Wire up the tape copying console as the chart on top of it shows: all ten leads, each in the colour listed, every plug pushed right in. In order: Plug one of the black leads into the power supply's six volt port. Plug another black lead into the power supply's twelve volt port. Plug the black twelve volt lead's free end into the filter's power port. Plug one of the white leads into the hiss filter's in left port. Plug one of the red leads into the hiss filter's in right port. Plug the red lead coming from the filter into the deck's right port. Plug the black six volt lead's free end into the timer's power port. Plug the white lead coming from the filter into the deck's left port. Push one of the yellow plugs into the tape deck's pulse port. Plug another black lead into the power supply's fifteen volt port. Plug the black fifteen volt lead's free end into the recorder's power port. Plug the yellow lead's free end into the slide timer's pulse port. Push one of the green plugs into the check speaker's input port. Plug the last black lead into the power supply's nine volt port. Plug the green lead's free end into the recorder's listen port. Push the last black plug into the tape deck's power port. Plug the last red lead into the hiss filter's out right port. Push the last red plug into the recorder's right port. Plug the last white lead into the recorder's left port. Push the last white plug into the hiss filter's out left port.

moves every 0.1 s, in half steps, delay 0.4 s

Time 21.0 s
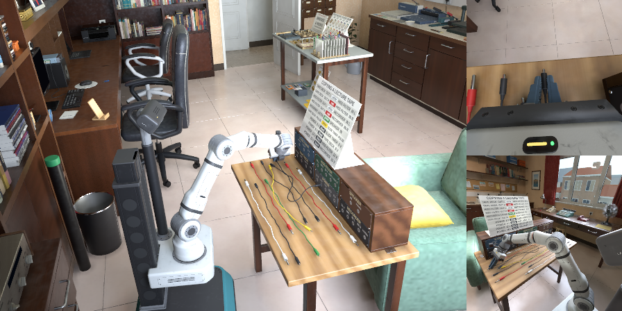C528 R538778755484577562597500524010e471709669

R523436442500534500500
R524458438500538500500
R527478436500540500500
R527492436500540500500
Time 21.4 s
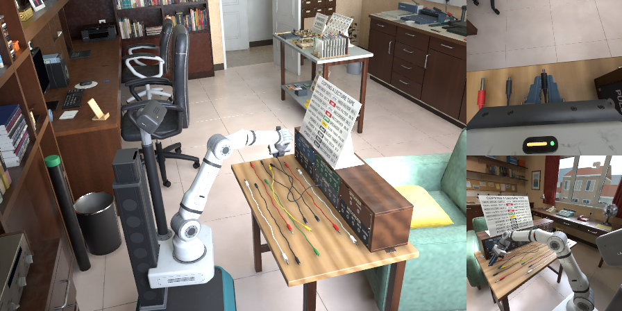C528 R539769754487577563598500520010e469707667

R526498434500540500500
R526500434499540498500
R525500433499540498500
R526500434498540501500
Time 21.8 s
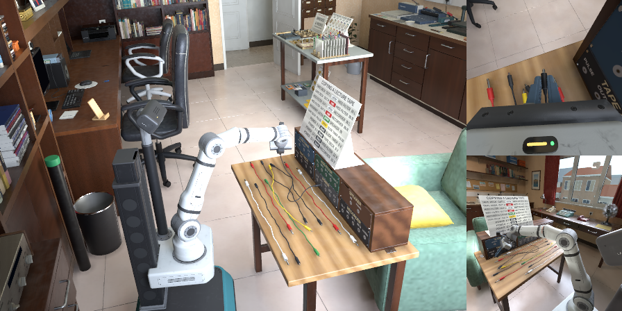C528 R544760741504576564600500493010e461701658

R526500431498542501500
R525500433500542500500
R525500433500540500500
R525500433500540500500
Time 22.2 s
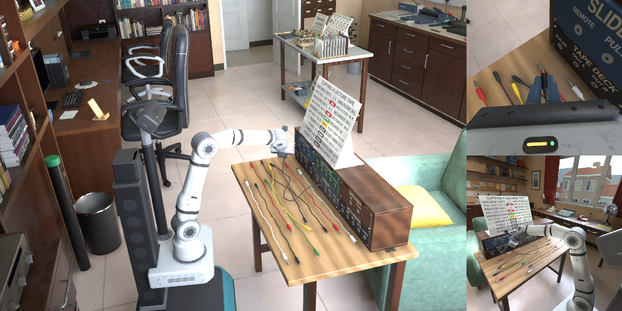C528 R550760728522576561594500466010e454698652

R525500430498540501500
R524498431498540501500
R524502431498540501500
R525506430499540498500
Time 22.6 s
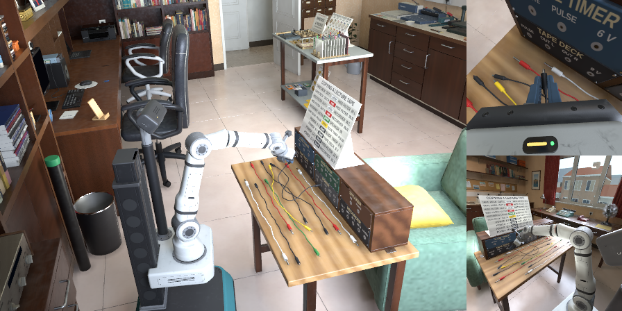C528 R555759714538576552580501440010e448695648

R525512430499540498500
R529522432500542500500
R536532437500540500500
R539538444500536500500
